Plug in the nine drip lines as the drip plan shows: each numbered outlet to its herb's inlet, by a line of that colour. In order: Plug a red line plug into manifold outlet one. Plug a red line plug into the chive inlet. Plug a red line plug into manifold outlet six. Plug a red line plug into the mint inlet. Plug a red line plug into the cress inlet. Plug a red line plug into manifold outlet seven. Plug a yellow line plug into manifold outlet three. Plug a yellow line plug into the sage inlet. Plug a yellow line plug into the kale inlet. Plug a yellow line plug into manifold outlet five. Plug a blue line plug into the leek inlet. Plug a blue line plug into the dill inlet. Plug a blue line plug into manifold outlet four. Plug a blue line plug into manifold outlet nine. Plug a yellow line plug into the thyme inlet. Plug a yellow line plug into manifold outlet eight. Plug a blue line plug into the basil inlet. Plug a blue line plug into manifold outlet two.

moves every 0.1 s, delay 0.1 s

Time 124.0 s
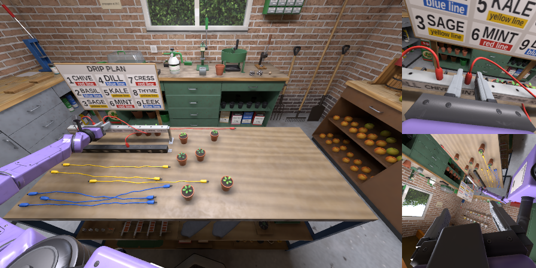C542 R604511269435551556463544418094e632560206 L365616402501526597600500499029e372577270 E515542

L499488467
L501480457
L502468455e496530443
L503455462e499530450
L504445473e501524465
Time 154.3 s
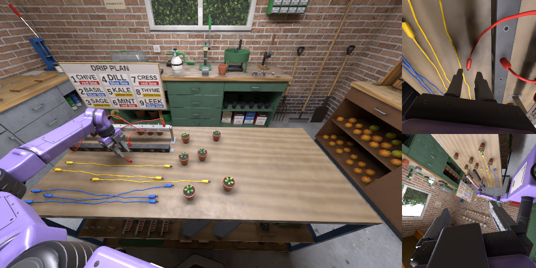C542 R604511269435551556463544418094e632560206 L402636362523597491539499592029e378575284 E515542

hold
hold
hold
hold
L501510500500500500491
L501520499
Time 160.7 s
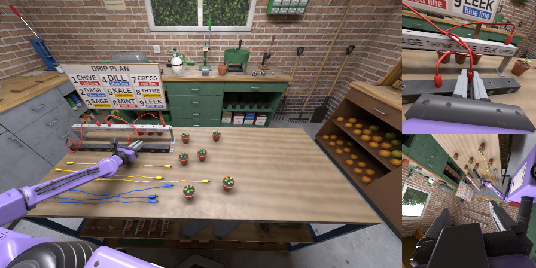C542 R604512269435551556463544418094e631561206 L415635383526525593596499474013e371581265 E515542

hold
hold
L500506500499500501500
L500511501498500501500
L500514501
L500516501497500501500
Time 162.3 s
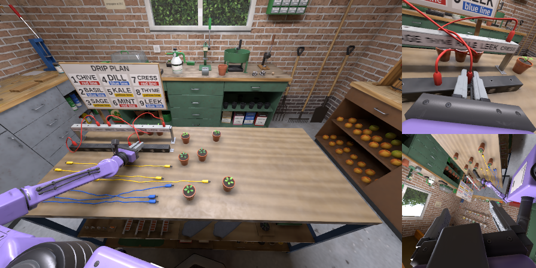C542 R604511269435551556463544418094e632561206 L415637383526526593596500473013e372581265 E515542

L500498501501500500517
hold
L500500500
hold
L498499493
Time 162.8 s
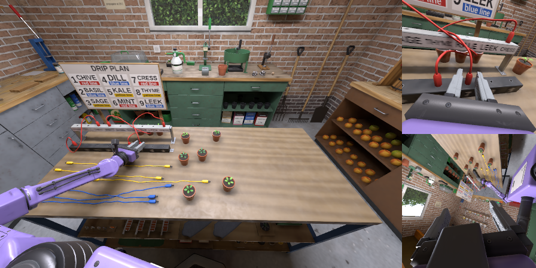C542 R604512269435551556463544418094e631561206 L415637383526526593596500473030e372581265 E515542

L495496481
L491489466500502503500e494501457
L488478455500504508500
L481468454499507516500
L473461462499510523500
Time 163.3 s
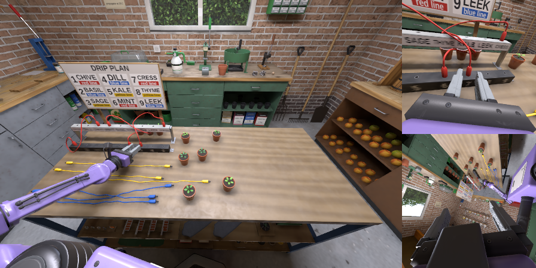C542 R604511269435551556463544418094e632560206 L412632372526527593596505471030e370581254 E515542

L463463474498513529500
L454472485497513532500
L446483492495513533500
L441492495493512533500e502490491
L437497496492511533500e501494498
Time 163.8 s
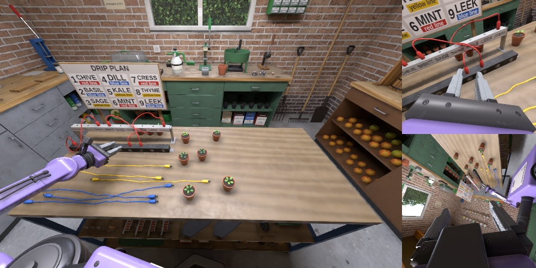C542 R604511269435551556463544418094e631560206 L395620363527542586580540455030e371570237 E515542

L435501496490509532500e500493504
L434504495487508532500
L434504494485508531500
L433504494482508530500
L433504493480508528500
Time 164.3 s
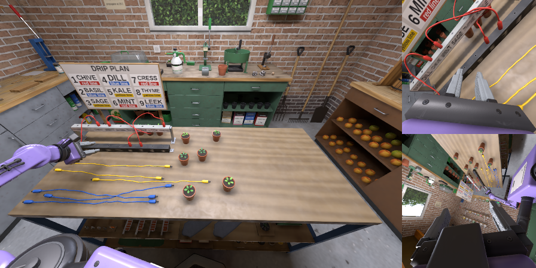C542 R604512269435551556463544418094e632561206 L368621361514565574548561437030e371567239 E515542

L433505493478508527500
L434505493477508525500
L434506493475508524500
L435507492474509523500
L442516492474510521500
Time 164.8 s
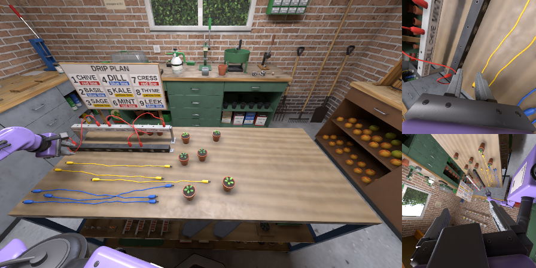C542 R604512269435551556463544418094e632561206 L340623358493587549517550415030e370565250 E515542

L454528492475510518500
L470535494479508515500
L484534496485506511500
L494525498491504507500
L498514499
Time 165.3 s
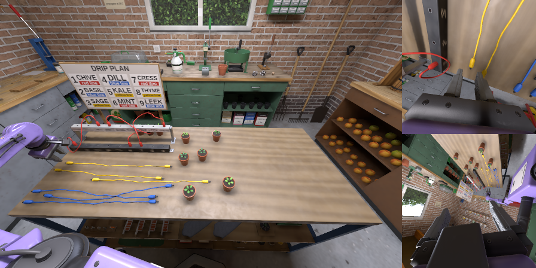C542 R604512269435551556463544418094e632561205 L325634356477594524498524403030e372571266 E515542

L500506500498501502500
hold
hold
hold
hold
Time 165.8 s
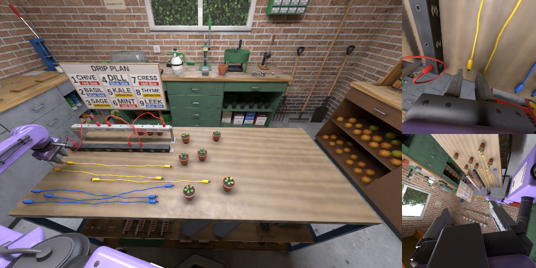C542 R604512269435551556463544418094e632561206 L325637356475595521496521402030e372573268 E515542

hold
hold
L501500499
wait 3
L501509502500501500500
L501518504500502500500
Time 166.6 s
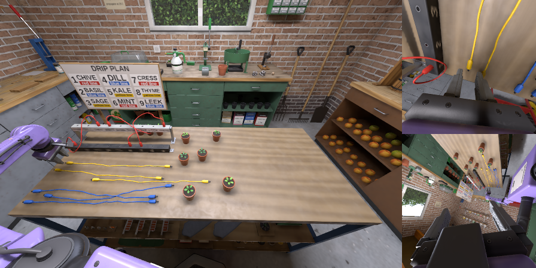C542 R604512269435551556463544418094e632561206 L325637355475595521496521402030e372572268 E515542

L502526505
L501528505
L500524504
L500518503
L500510502
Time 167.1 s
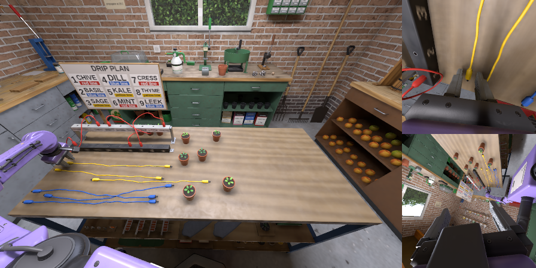C542 R604512269435551556463544418094e632561206 L325647357476595522494521402030e373575271 E515542

hold
hold
hold
L501503501500500500470
hold
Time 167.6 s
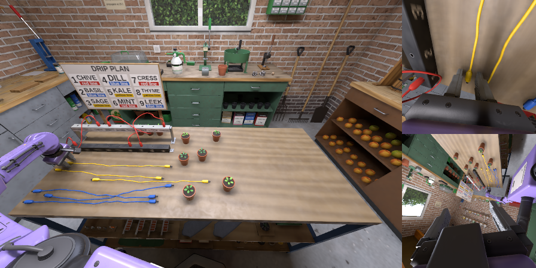C542 R604512269435551556463544418094e631561206 L325648358475594521494521402030e373576272 E515542

L500502501
hold
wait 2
L500489498500500499500
L500476496501499497500
L501463495505494491500
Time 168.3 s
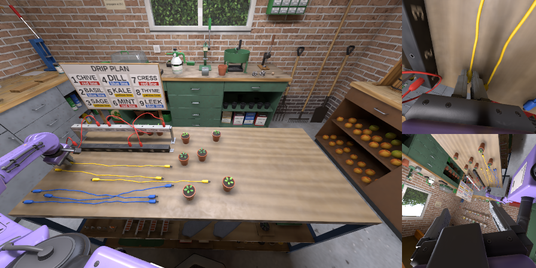C542 R604512269435551556463544418094e631561206 L325648358475594522494521402013e373576272 E515542

L503457495509489484500
L505460498513486478500
L506467501515484474500
L507473504515484473500
L509475506515483472500
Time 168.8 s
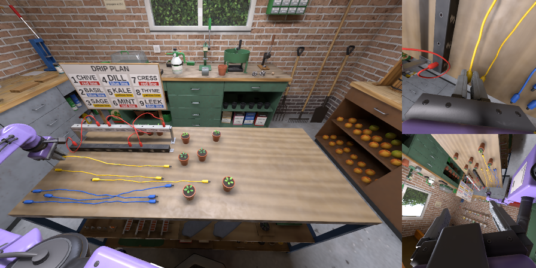C542 R604512269435551556463544418094e631561206 L327633356492595531514532406013e371572266 E515542

L512478507515484473500
L514480507516483473500
L517484508516483473500
L520487509516483473500
L522491510515483473500
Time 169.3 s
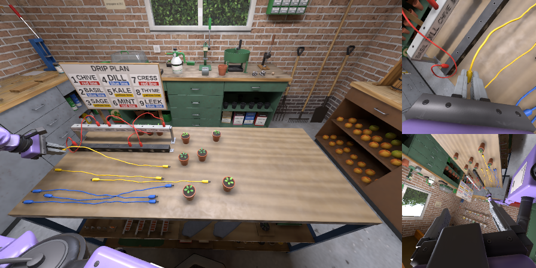C542 R604512269435551556463544418094e631561206 L332624359517583553549539422013e371571262 E515542

L523493511515483473500
L523495511515483473500
L522497511516483473500
L521500510516484473500e499506482
L518505511516484473500
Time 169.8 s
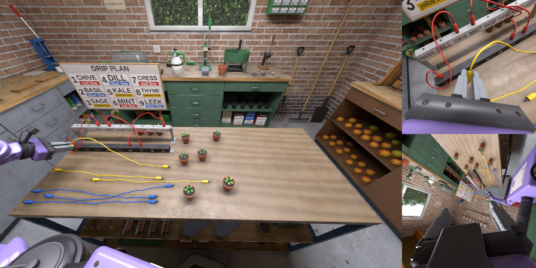C542 R604512269435551556463544418094e632561206 L341621364530560575579529446013e370572254 E515542

L515515517515484474500
L514524527514484476500
L514530537511487480500
L513529543508491486500
L511521539504495492500
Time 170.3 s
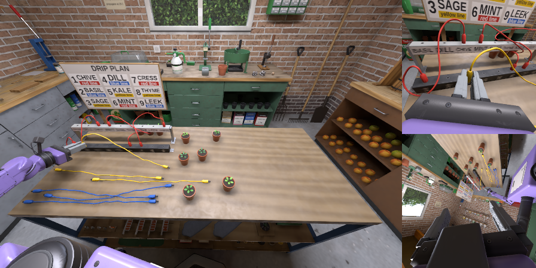C542 R604511269435551556463544418094e632561206 L348627372528531591595505469013e370579254 E515542

L508511531
L504504519
hold
hold
hold
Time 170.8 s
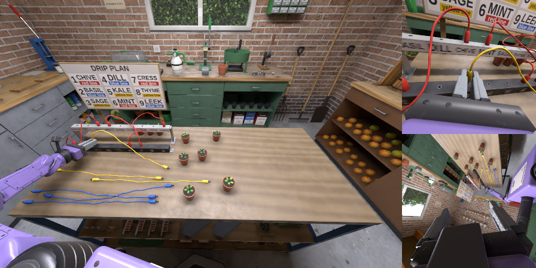C542 R604511269435551556463544418094e631561206 L351632384526526593596499473013e372581266 E515542

hold
hold
L496495489
L491489478
L481476468
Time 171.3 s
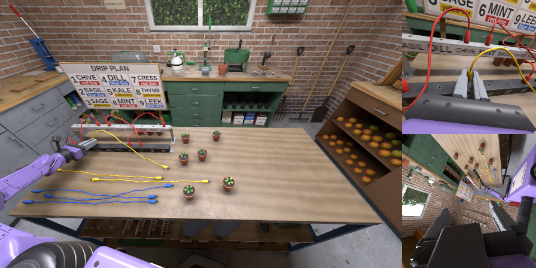C542 R604511269435551556463544418094e632561206 L351632384526526593596500473013e372581265 E515542

L474464465
L468453467
L466448470
L465445474
L465444476
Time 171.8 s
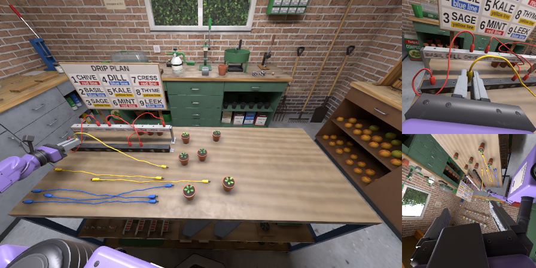C542 R604511269435551556463544418094e632561206 L341618371526526593596500474013e370579252 E515542

L465444477
L466445477
L473454479
L484468483
L503498493
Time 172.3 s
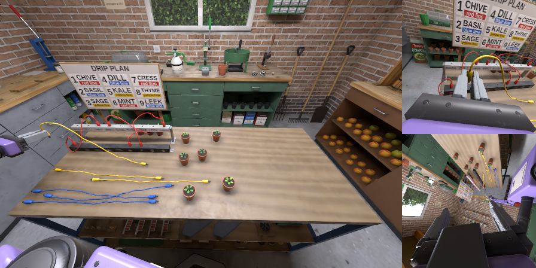C542 R604511269435551556463544418094e632561206 L327596361526526593596500473013e370574249 E515542

L521525504
L533545512
L538553516
L538556518
L538556520
